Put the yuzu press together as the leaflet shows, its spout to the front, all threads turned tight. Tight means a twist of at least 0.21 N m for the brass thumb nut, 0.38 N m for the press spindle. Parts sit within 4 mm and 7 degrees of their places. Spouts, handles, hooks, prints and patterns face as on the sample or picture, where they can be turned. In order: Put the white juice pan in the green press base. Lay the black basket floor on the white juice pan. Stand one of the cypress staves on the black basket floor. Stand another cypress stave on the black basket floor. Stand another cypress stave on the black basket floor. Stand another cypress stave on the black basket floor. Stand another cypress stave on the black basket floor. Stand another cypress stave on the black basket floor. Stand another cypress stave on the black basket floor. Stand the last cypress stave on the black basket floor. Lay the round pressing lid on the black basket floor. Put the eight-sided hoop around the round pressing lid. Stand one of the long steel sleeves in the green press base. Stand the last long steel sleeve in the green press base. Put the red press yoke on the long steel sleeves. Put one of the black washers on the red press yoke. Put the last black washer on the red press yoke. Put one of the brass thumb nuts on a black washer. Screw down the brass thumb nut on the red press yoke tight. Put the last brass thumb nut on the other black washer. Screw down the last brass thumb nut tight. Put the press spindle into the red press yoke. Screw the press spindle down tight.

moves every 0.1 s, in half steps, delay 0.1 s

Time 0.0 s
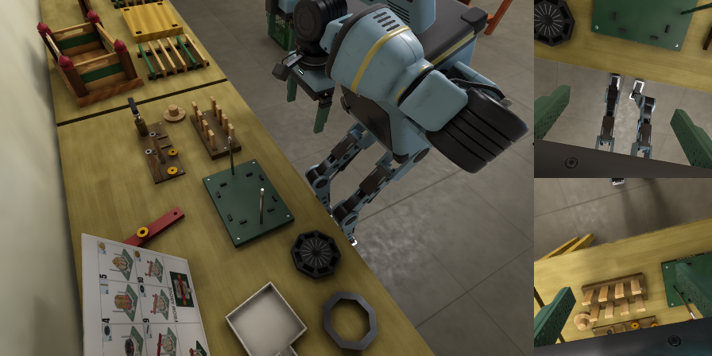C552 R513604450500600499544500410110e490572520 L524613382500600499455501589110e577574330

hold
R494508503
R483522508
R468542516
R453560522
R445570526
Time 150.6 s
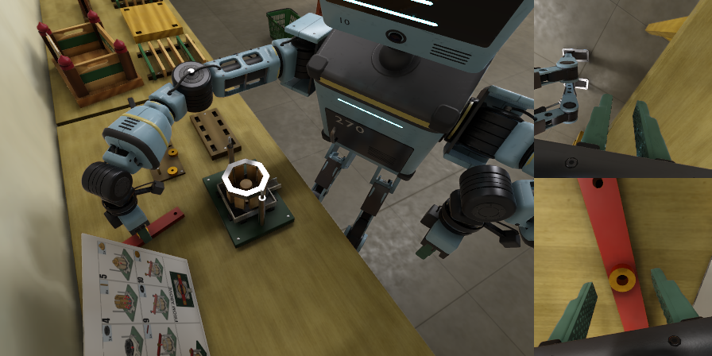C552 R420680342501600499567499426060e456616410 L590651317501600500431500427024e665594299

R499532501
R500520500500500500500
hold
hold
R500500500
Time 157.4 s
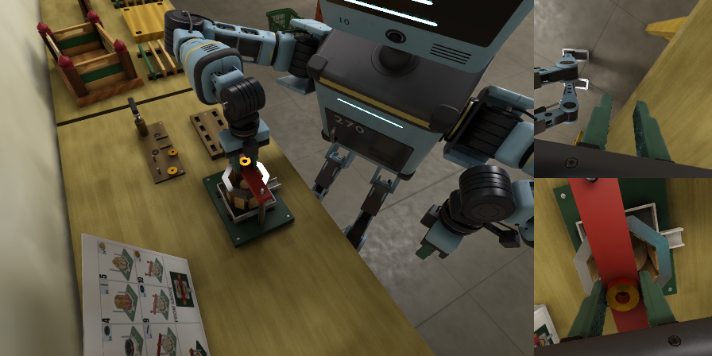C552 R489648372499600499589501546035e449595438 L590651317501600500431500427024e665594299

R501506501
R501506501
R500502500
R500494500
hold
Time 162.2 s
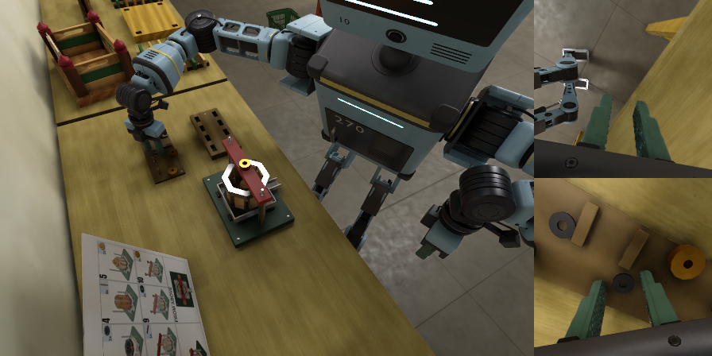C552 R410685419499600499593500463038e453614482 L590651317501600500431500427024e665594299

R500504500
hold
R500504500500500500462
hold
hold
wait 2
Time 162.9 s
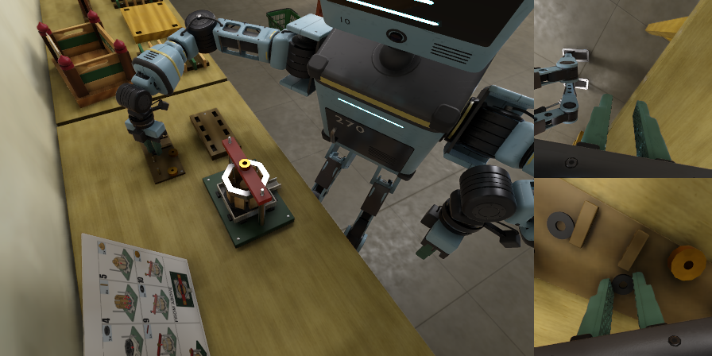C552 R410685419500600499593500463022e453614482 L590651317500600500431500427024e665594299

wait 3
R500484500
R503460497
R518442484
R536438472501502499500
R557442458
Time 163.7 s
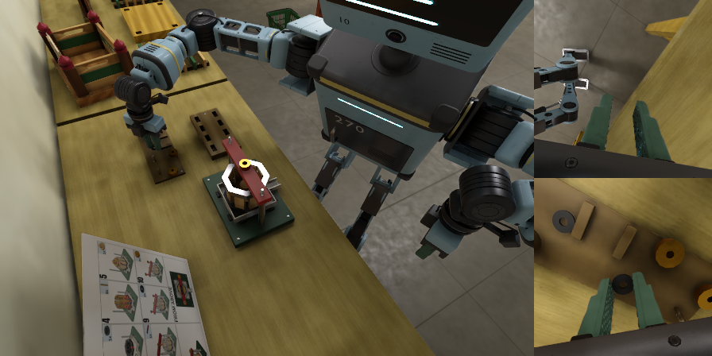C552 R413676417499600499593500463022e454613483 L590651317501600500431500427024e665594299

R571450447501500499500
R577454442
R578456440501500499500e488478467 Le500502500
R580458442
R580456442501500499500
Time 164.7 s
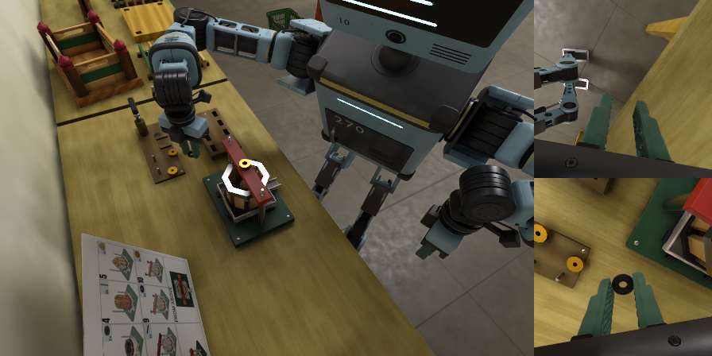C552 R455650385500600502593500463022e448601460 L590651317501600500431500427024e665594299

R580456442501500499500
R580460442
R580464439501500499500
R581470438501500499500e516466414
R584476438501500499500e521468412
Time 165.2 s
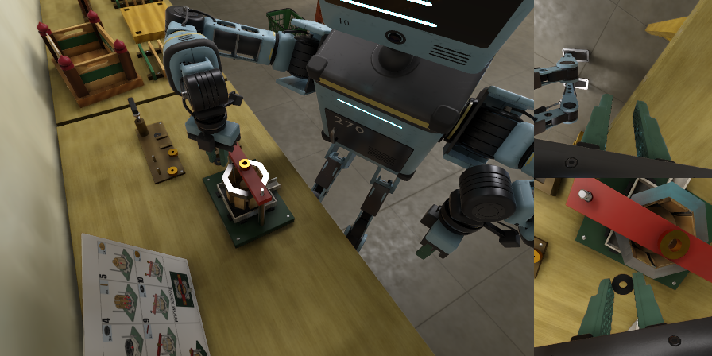C552 R477640369501600504593500463022e450592438 L590651317501600500431500427024e665594299

R584482438501500499500e527470412
R583488439e533476412
R576492443e532482423
R565496453e531488436
R541510470501500499500
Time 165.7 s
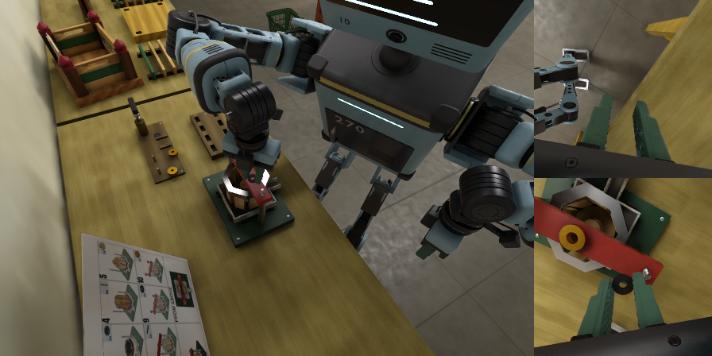C552 R498636353501600505593500463022e458586416 L590651317501600500431500427024e665594299

R519522485
R504518496
R500508500
hold
hold
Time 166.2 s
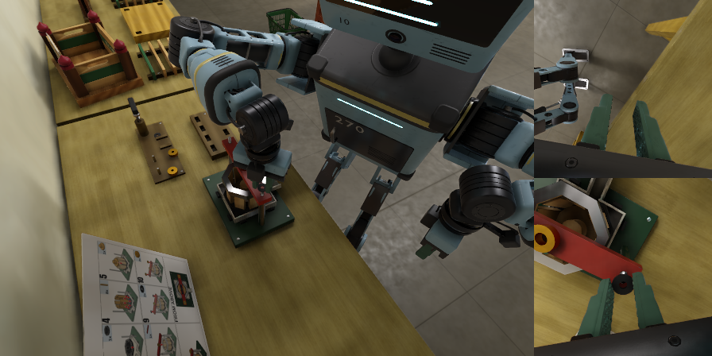C552 R501639351502600505593500463022e459588413 L590651317501600500431500427024e665594299

R500500500
R500504500
R500510500
R500512500
R500510500501500499500
R500510500
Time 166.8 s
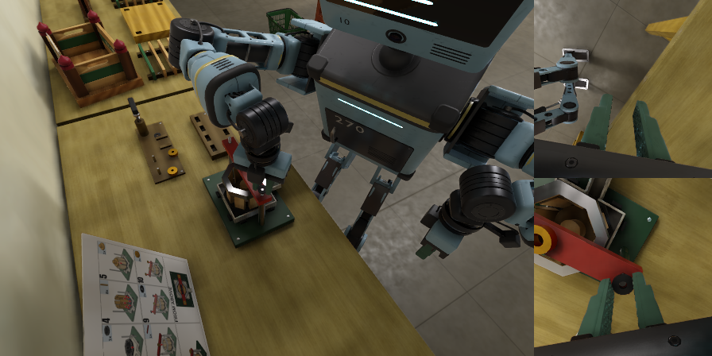C552 R501642351502600506593500463022e458589413 L590651317500600500431500427024e665594299

R500512500
R500510500
R500510500
R500510500
R500512500
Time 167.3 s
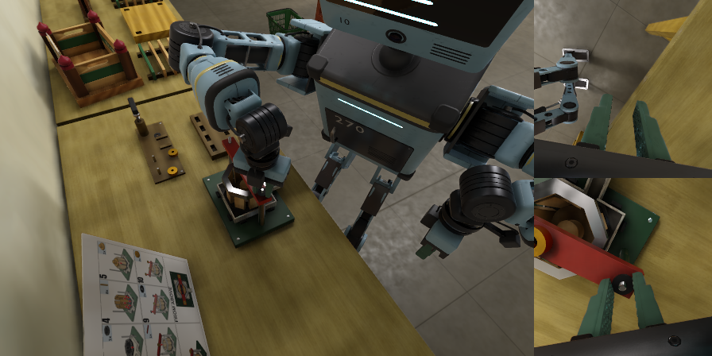C552 R501644351502600506593500463022e458590413 L590651317501600500431500427024e665594299

R500512500
R500510500
hold
hold
hold
R500502500500500500512
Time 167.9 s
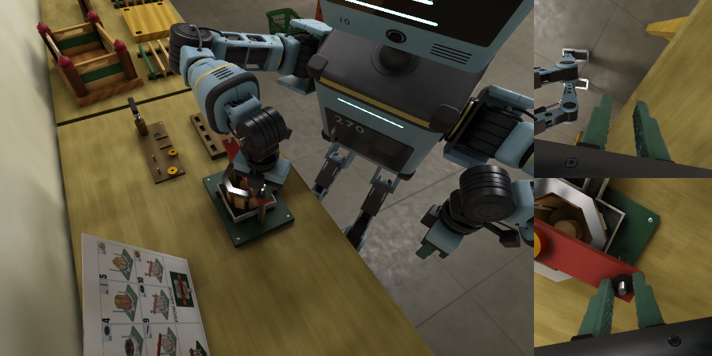C552 R501646351503600506593500462022e458591413 L590651317500600500431500427024e665594299

hold
hold
hold
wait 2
R500482500
R497462503500498500500
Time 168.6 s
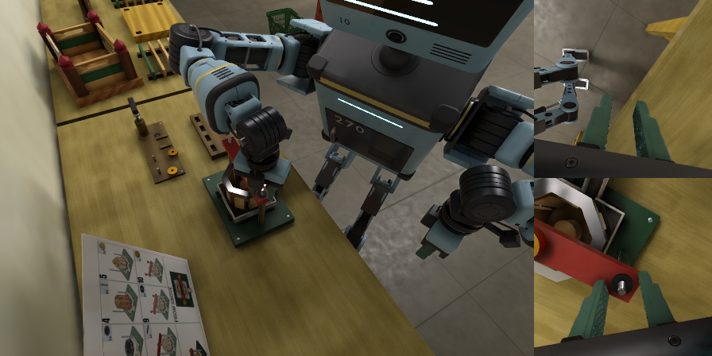C552 R501645351503600506593500462034e458591413 L590651317501600500431500427024e665594299

R482456516501492501500
R463468534503486503500e490480536
R442482552504478504500
R425496570505472506500
R418504576507468507500
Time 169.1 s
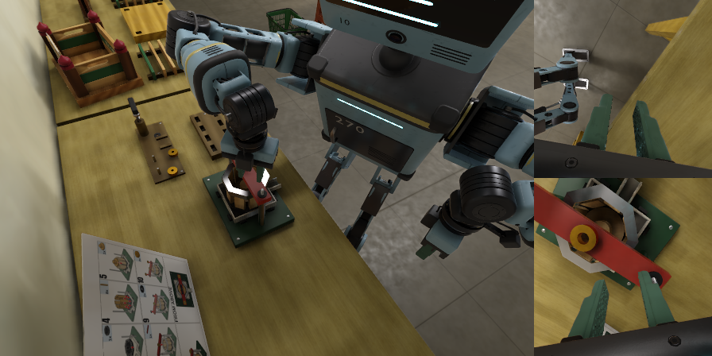C552 R489638362498600508597504478034e454589425 L590651317500600500431500427024e665594299

R418506576508468506500
R418508576510468505500e479518583
R418512576510468505500e483518587
R420518575508468506500e489520585
R420522575510468505500
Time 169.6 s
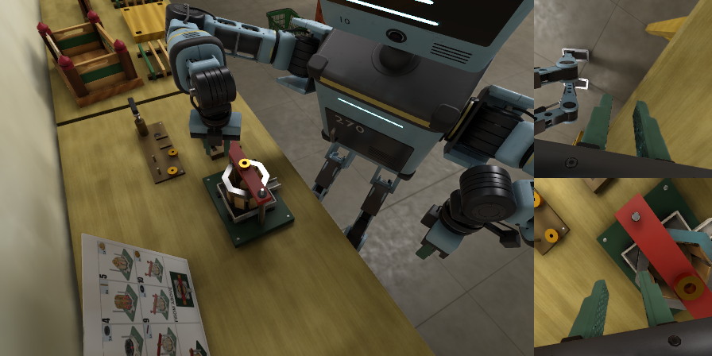C552 R469640381491599513600508505034e449593443 L590651317500600500431500427024e665594299

R421524574510470505500
R421530574510470505500
R421532574511470503500
R422534572511470503500
R422534572511470503500
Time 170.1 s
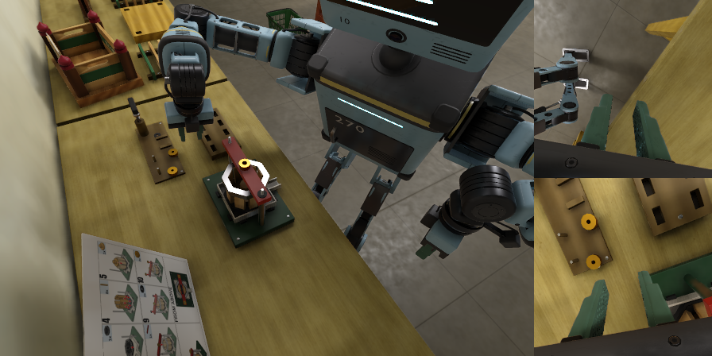C552 R448648401483597518594510533034e449602465 L590651317500600500431500427024e665594299

R422534572513470502500
R422532572513470502500
R422532572513470505500
R422534572514470503500
R424534571514472500500
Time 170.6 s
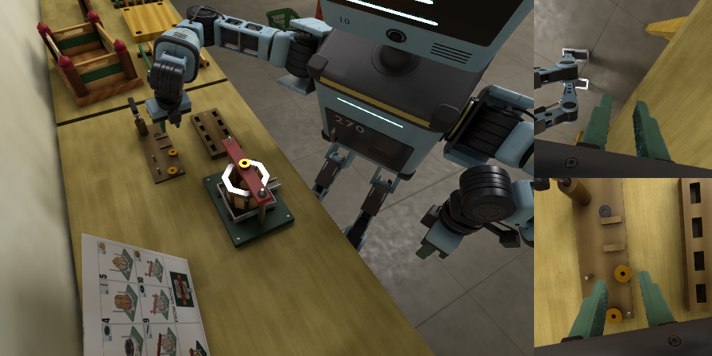C552 R425658423474594524579506561034e455611485 L590651317500600500431500427024e665594299

R431538561511476500500
R442546555510480502500
R456550541507486502500
R466552531
R475548520500496500500
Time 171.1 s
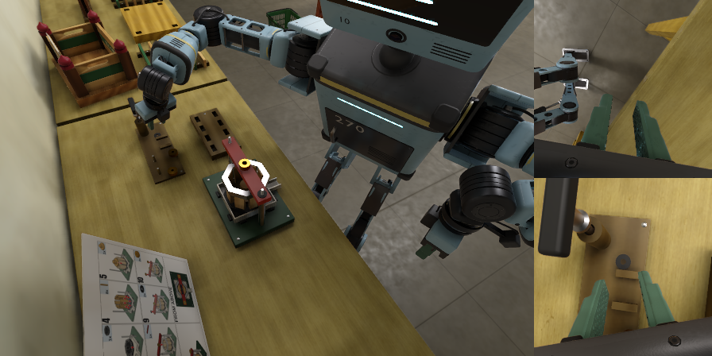C552 R411669435470592527569501572034e458613491 L590651317500600500431500427024e665594299

R484542515
R493524507
hold
hold
hold
hold
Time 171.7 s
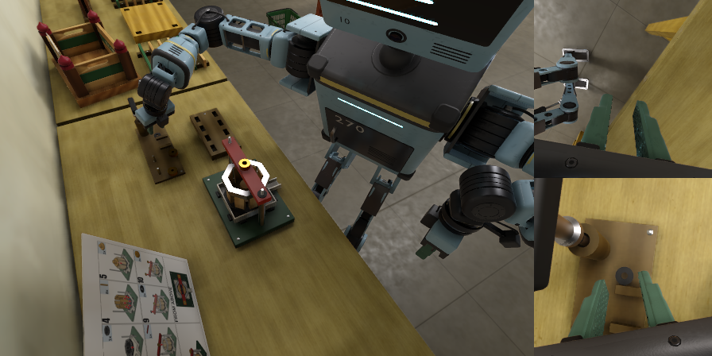C552 R408676438470592527568501573034e458614492 L590651317500600500431500427024e665594299

R496512504
R493524507
R490532510
R490534510
R493526507
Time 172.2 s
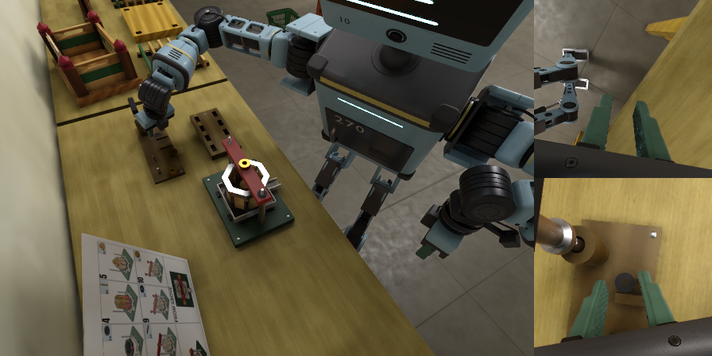C552 R406682440470592527568501573034e458615492 L590651317501600500431500427024e665594299

R496516504
R497508503
hold
hold
R499504501501500501466
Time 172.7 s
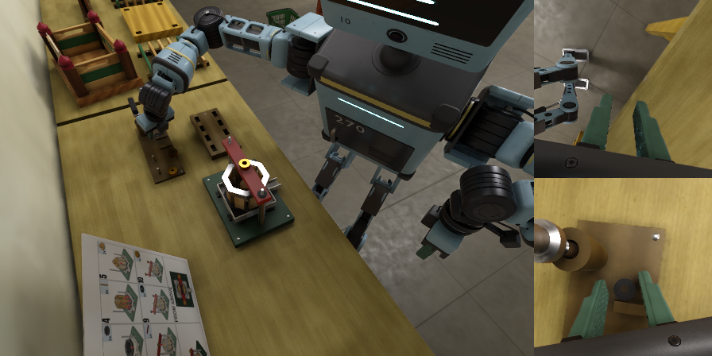C552 R406684440470592527568501573034e458615492 L590651317500600500431500427024e665594299

hold
R500504500500500500500
hold
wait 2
R503488494
R509468489
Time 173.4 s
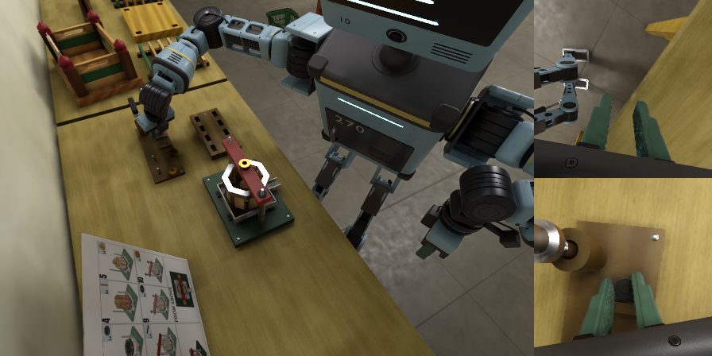C552 R406684441470591527568501573021e458615491 L590651317500600500431500427024e665594299

R518442481
R528422471
R538422470500502500500
R544430468
R559438461500504500500
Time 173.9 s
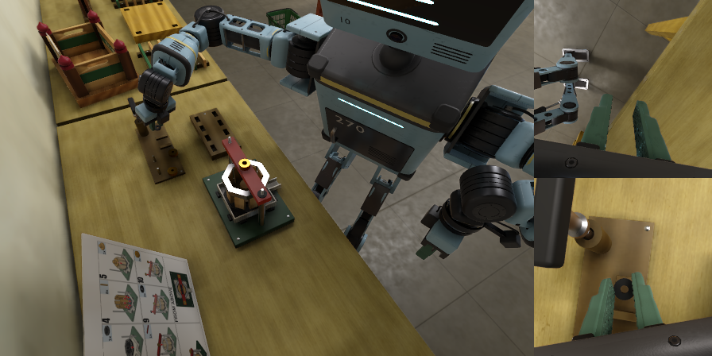C552 R412669435470591527569501573021e458614492 L590651317500600500431500427024e665594299

R571444456500506500500
R580450450501508499500
R582454450501508499500
R584456452500508500500e480478453 Le500502500
R584458452499508499500e482470446
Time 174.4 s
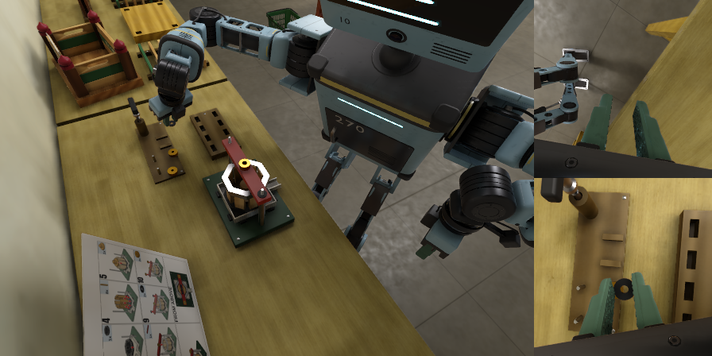C552 R433653422471591529573501569021e453610482 L590651317501600500431500427024e665594299

R582458450499508499500e482456440 Le500500500
R581458452500508497500e487444436
R581458452501508499500e490440430
R584458452501510499500e493444425
R585460451500510500500e497448421
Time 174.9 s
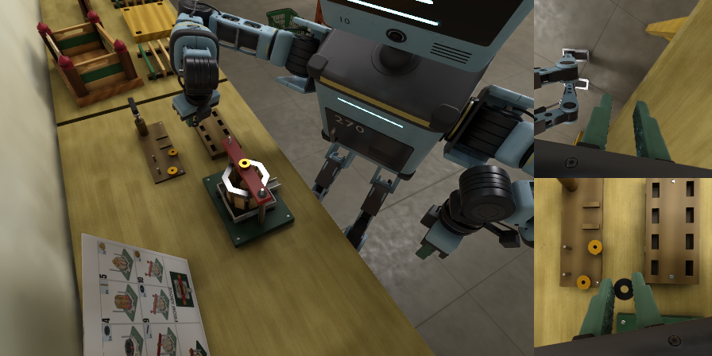C552 R453643410473591530577501564021e450599469 L590651317501600500431500427024e665594299

R584464449499508499500e503452418
R579478453499506499500e507458422
R569492460499506499500
R546512473501506499500e507478452
R522526485e505484476
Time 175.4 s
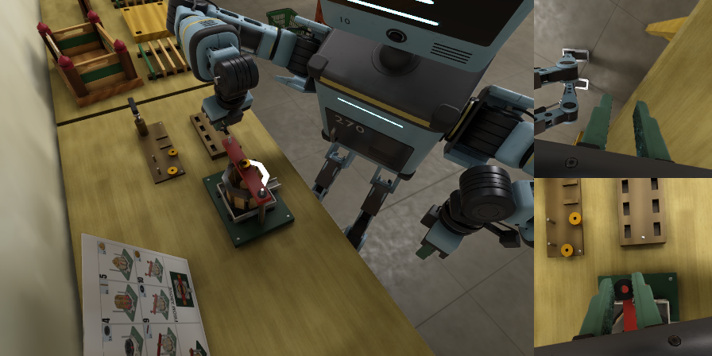C552 R474635398475591532581502559021e451587448 L590651317501600500431500427024e665594299

R506520495e503492492
R501508499e500498500
Re500498503
hold
hold
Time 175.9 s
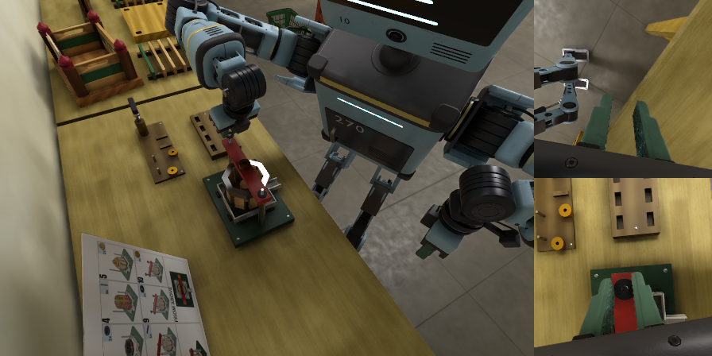C552 R477639396476591533582501557021e451585444 L590651317501600500431500427024e665594299

hold
R500504500
R501508499497500500500
R500510497
R499510499
R500512500
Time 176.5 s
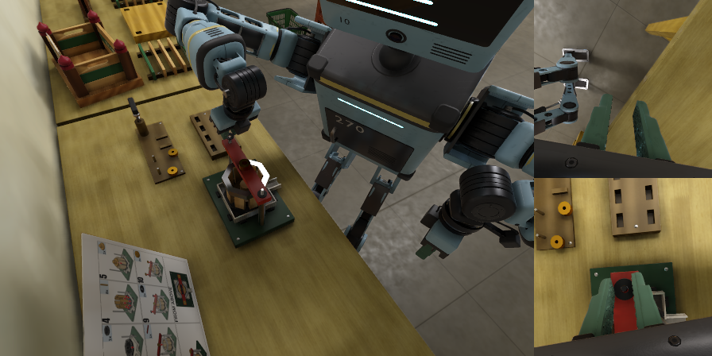C552 R477640396476592532582501557021e451586444 L590651317500600500431500427024e665594299

R500512500
R500510500
R500510500
R500510500
R500512500
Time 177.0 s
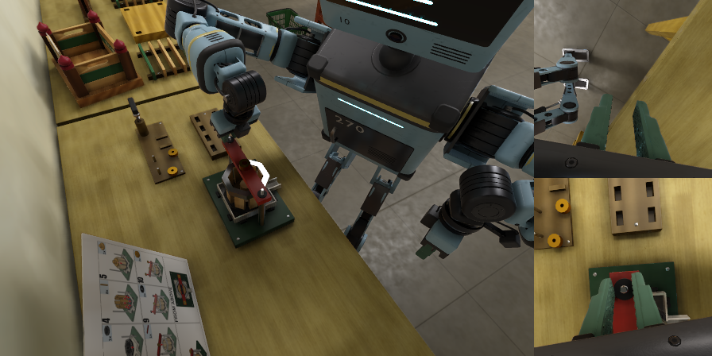C552 R477643396476592532582501557021e451587444 L590651317501600500431500427024e665594299

R500512500
R500510500
hold
hold
hold
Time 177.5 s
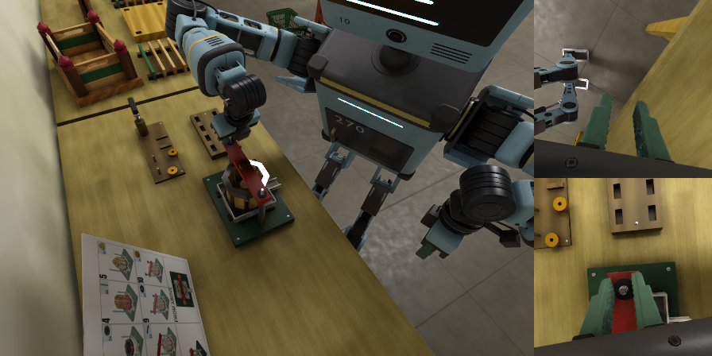C552 R477645396476592532582502557021e450588444 L590651317500600500431500427024e665594299

R500502500501500499514
hold
R500500500
hold
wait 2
R500480500
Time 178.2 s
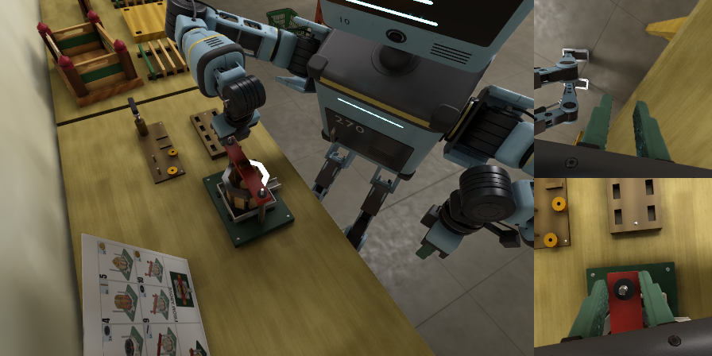C552 R477645396476592532582501557035e450588444 L590651317501600500431500427024e665594299

R497462500500498500514
R489460500499494499500
R476470501499488493500
R459486500496482487500
R446504501495474483500
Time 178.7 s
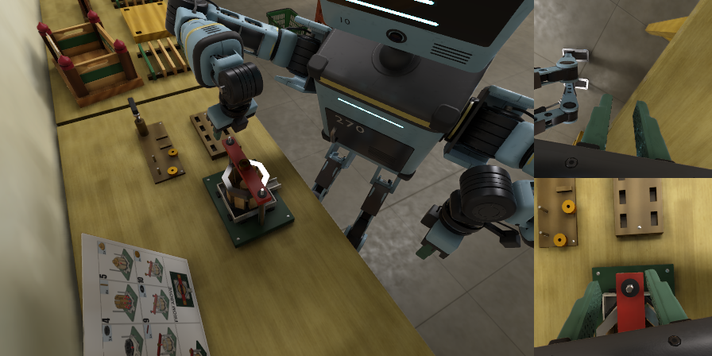C552 R474637396478593530578499563049e450587449 L590651317500600500431500427024e665594299

R441524501495470483500e491532552
R441538501493468484500e494534546
R441546501493468484500e496536545
R441550501492468486500e497538544
R441554501492468486500e499536540
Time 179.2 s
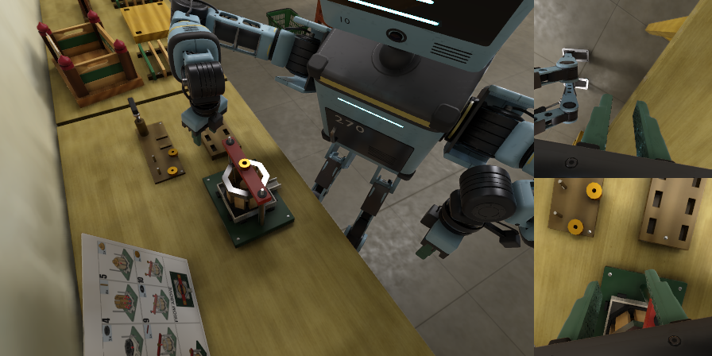C552 R459644396485597520559492580049e449595460 L590651317500600500431500427024e665594299

R441556501491468487500e500534535
R441556501491468487500e502530531
R441554501489466488500
R439556502489466488500
R441554501490468490500
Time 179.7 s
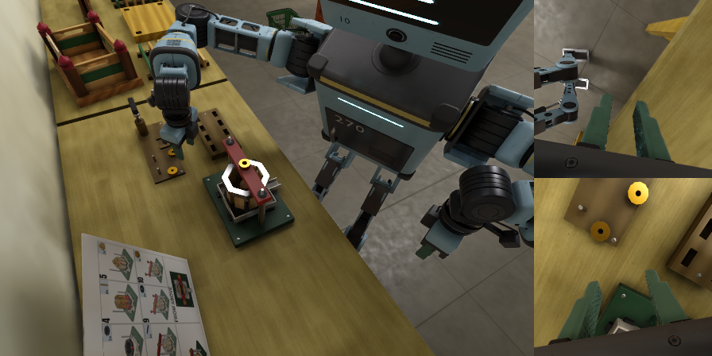C552 R443659396493599509532494595049e449604469 L590651317501600500431500427024e665594299

R446550501490470493500
R456544500490474493500
R473542500493484496500
R489536500
R497522500499498501500
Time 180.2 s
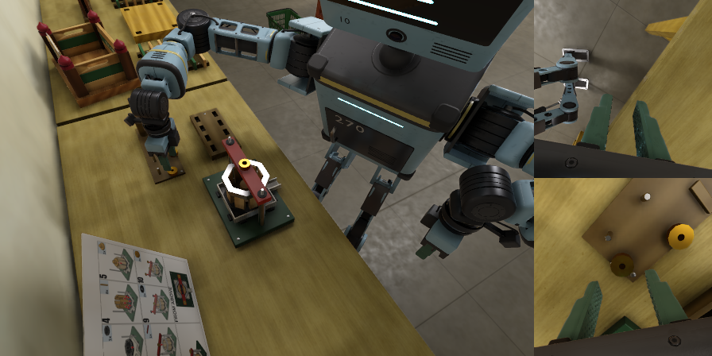C552 R430673397500600499508501600049e449609471 L590651317500600500431500427024e665594299

hold
R500500500
hold
R499502499
R499512499
R500524500
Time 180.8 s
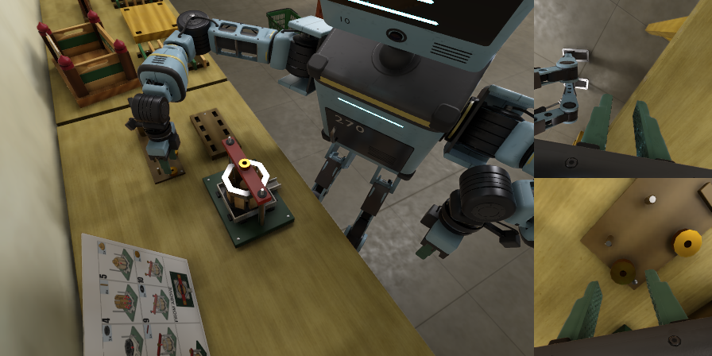C552 R429675396499600499507501600049e449610471 L590651317501600500431500427024e665594299

R499532501
R499534501
R501528501
R503518500e499496496
R500508500
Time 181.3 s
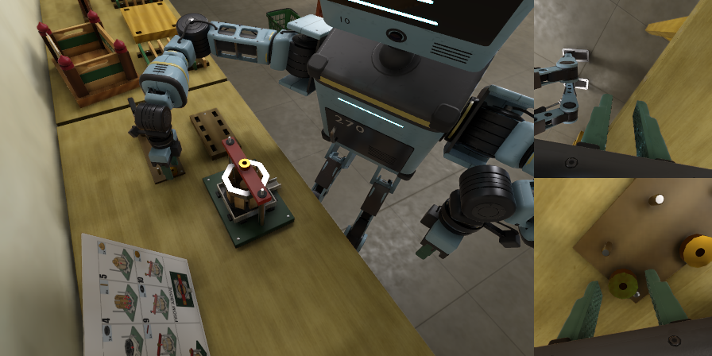C552 R429683397499600499507501600049e449612470 L590651317501600500431500427024e665594299

hold
hold
R501500499500500500460
R501500499500500500460
R500500500500500500460
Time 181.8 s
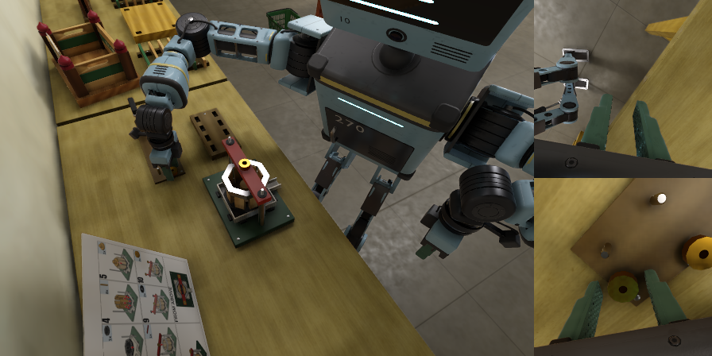C552 R429684396499600499507501600033e449611469 L590651317501600500431500427024e665594299

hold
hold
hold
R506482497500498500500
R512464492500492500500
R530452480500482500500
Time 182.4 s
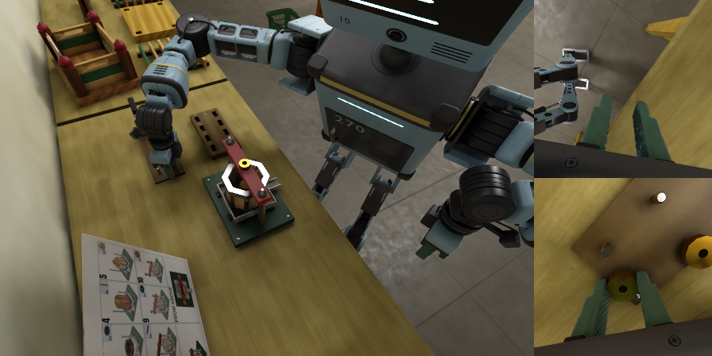C552 R430681396499600499506501600030e449610470 L590651317501600500431500427024e665594299

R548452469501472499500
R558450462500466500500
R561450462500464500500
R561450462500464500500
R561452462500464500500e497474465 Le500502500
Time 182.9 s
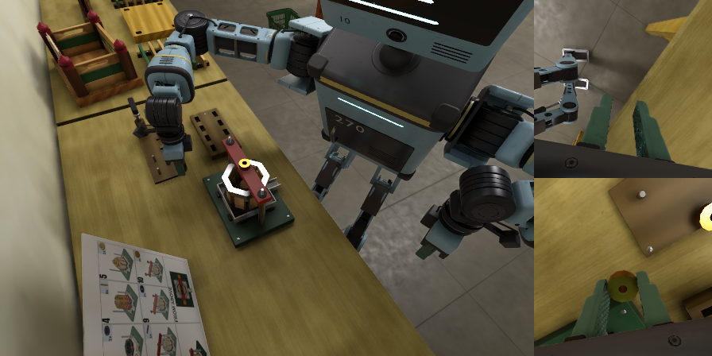C552 R444668387499600499478501597018e448606464 L590651317501600500431500427024e665594299

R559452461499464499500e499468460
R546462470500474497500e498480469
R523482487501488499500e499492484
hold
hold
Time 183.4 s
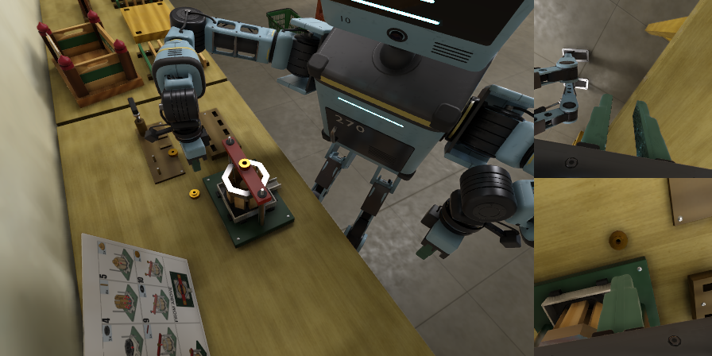C552 R455659380500600499457501590000e448602458 L590651317500600500431500427024e665594299

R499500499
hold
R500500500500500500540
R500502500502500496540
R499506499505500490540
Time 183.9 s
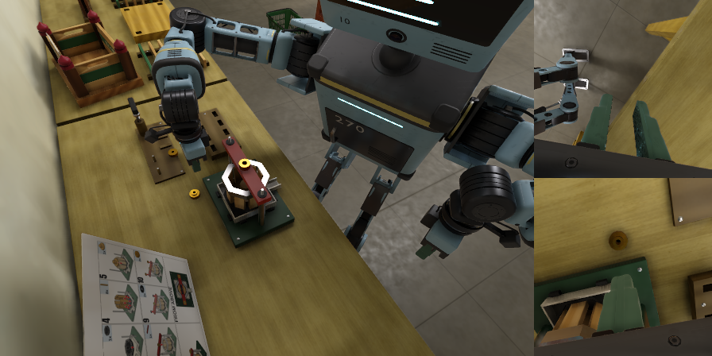C552 R454659380500600499457501590000e448602458 L590651317501600500431500427024e665594299

R497512497509500481535
R494516497514500474500
R494518497515500472500
R494518497515500469500
R494518497515500469500
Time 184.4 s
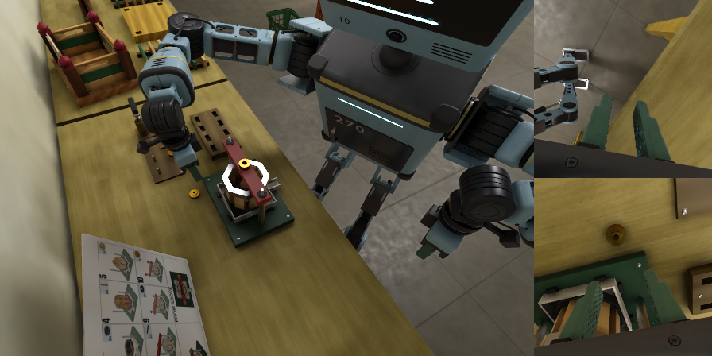C552 R454662380518598508457501590047e447604452 L590651317501600500431500427024e665594299

R493518496515498469500
R495516494515498469500
R495516494515500469500e503514451
R493514496515500469500
R493514496514500471500
